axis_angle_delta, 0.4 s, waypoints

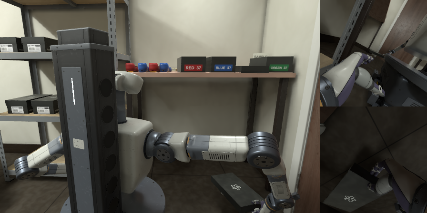R 333 -603 153, 72 57 -39, -33 -21 -92, 29, tips 16 25 124, 24 68 125, 6 71 125, -10 43 56, -22 41 51. L 195 277 195, -45 -86 -24, -79 51 -34, 96, tips 15 12 123, 21 -106 124, 4 -106 125, -13 -107 122, -28 -104 102. Base. Camera -588 -461 854, 90 37 -21, 38 -93 0

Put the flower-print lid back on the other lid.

right position: -2.2 -1.8 16.5; rotation: 0.13 -0.24 -0.96 16.8; gripper: 1.3; thumb: 0.3 3.9 -1.7; index: -0.3 -1.9 -0.6; middle: -0.1 -2.7 -1.5; ring: 0.0 0.0 0.0; little: 0.1 0.0 0.0
left position: 0.0 0.0 0.3
base: 0.0 0.0 0.0
